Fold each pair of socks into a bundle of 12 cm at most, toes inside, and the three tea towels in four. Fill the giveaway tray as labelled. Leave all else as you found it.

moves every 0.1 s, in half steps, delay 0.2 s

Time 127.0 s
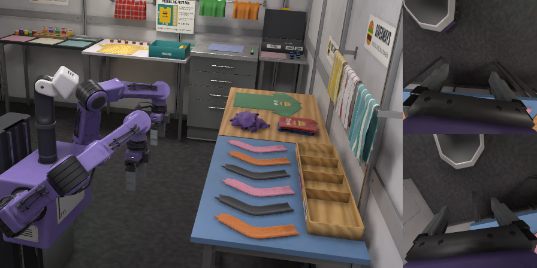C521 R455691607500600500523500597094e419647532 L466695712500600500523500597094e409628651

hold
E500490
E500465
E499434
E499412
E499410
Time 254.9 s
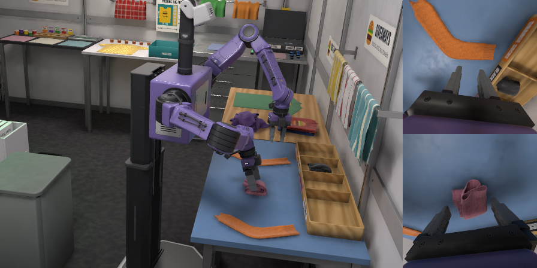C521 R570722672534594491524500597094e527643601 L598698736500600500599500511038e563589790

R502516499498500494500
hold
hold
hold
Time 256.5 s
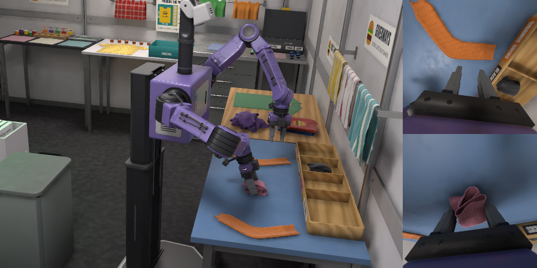C521 R570727671539591490524500597062e527646602 L598698736500600501599500511038e563589790

R500500500500500500496
hold
hold
hold
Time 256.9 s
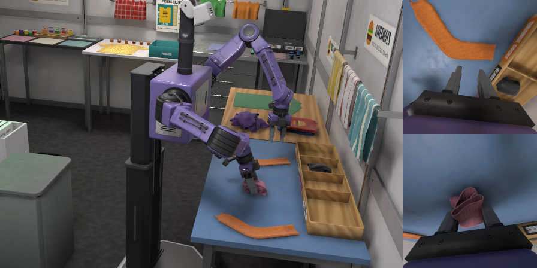C521 R570727671539591490524500597048e527646602 L598698736500600500599500511038e563589790

R500500500500500500490
R500500500500500500490
R500500500500500500494
hold
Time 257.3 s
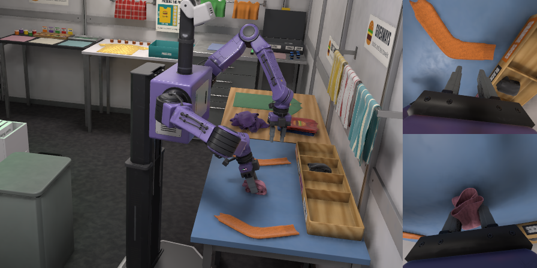C521 R570727671539591490524500597038e528646602 L598698736500600500599500511038e563589790

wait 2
R500492500
R500484500
R504470501499500498500
R507462502
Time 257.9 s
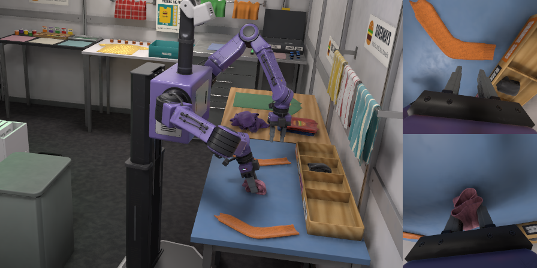C521 R570726671539591490524500597032e527645601 L598698736500600501599500511038e563589790

R513456502e499482498
R518456503500498500500
R526460503
R530464504500498500500
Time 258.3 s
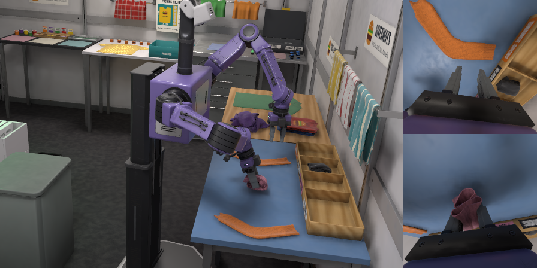C521 R572719672540591490524500597032e527641601 L598698736500600500599500511038e563589790

R530472504
R528476504500498500500
R524482503
R519488501
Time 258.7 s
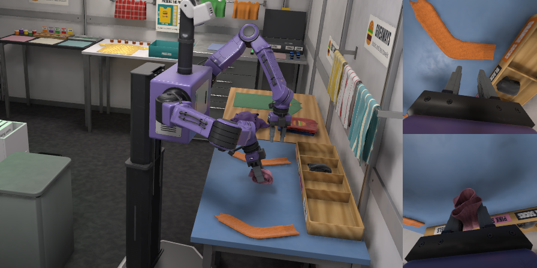C521 R577713672540591491523500597032e528638602 L598698736500600501599500511038e563589790

R511492501
hold
hold
hold
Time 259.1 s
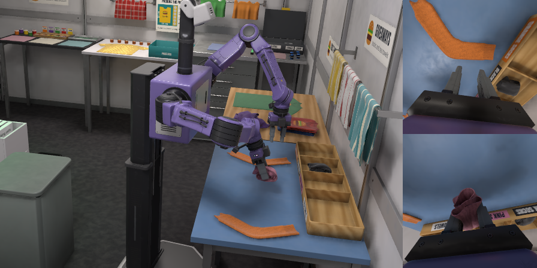C521 R580711673540591491522500598032e529637603 L598698736500600501599500511038e563589790

R511496503
R526490505500498500500
R546484507500496500500e515498514
R559478510499494498500e518500520
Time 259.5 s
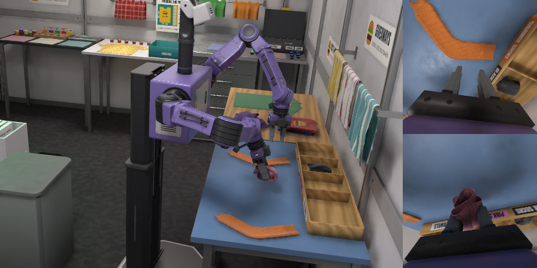C521 R582710673540591491522500598032e530637603 L598698736500600501599500511038e563589790

R568478511499494498500e521498521
R570478513499494498500e524502526
R572482512499494498500
R572488512501494498500
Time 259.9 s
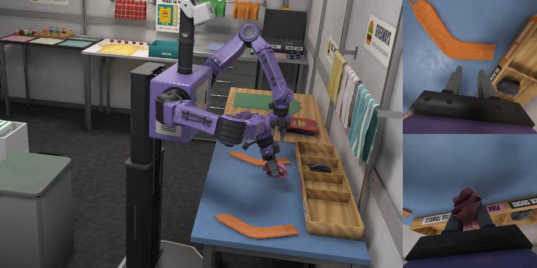C521 R592707675541591492519500598032e532636606 L598698736500600501599500511038e563589790

R574492512501494498500
R574496510
R574498510499496498500e525514536
R574500510499496498500e526518538
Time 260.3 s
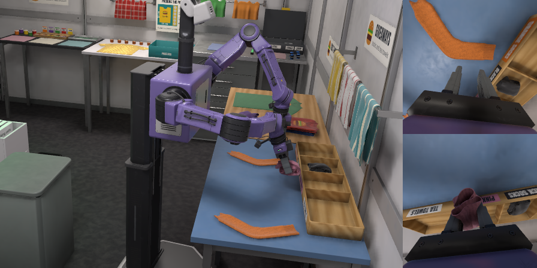C521 R606705677541591494515500599032e538637613 L598698736500600501599500511038e564589790

R576502509499496498500e524518539
R576500509501496498500e524512541
R576502509501496498500e523516543
R575504507499496498500
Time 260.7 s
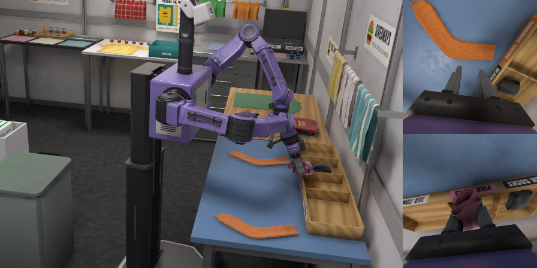C521 R618705679542591494513500599032e542639618 L598698736500600500599500511038e563589790

R574506505499496496500
R573510502
R568522497
R559538495
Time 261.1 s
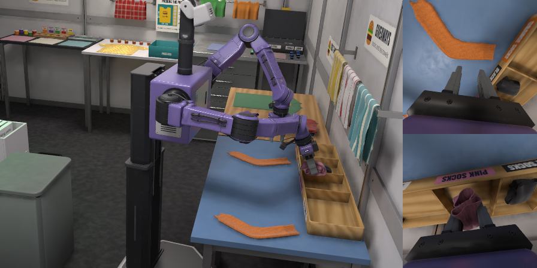C521 R632706680543590495511500599032e546642627 L598698736500600501599500511038e563590790

R544554495e507540544
R530564495
R518564497
R510560497499498498500
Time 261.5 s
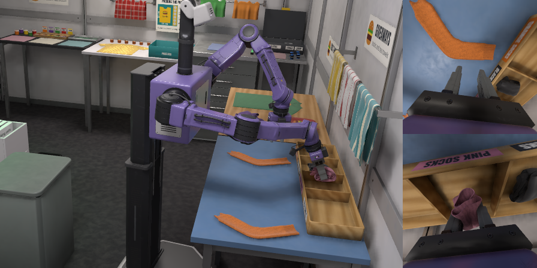C521 R642715680543590495511500599032e549648638 L599698736500600500599500511038e563589790

R504548499
R500536500
R500518500
hold
